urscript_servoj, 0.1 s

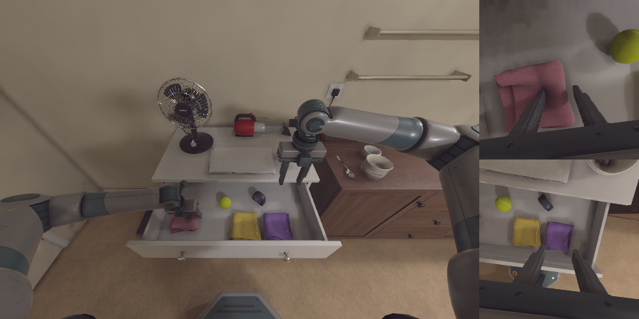R joints 85 43 -82 123 89 -96 80, 501 -185 327, 0 0 -100, 0 -100 0, 54. L joints 57 49 -95 112 47 -61 72, 516 229 31, 21 -12 -97, -3 -99 12, 56. Torso joints 753. Base. Head 0 44. Camera 137 0 790, 72 0 -70, 0 -100 0
servoj([1.4862, 0.7538, -1.4285, 2.1481, 1.5596, -1.6710, 1.3940]) # right
rq_move(148) # right
servoj([0.9919, 0.8624, -1.6609, 1.9584, 0.8191, -1.0640, 1.2645]) # left
rq_move(142) # left
set_torso([0.753])
set_base([0.000, 0.000, 0.0000])
set_head([-0.0013, 0.7677])

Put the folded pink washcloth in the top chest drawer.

servoj([1.0036, 0.8726, -1.6554, 1.9821, 0.8304, -1.0795, 1.2670]) # left
set_base([0.000, 0.000, 0.0001])
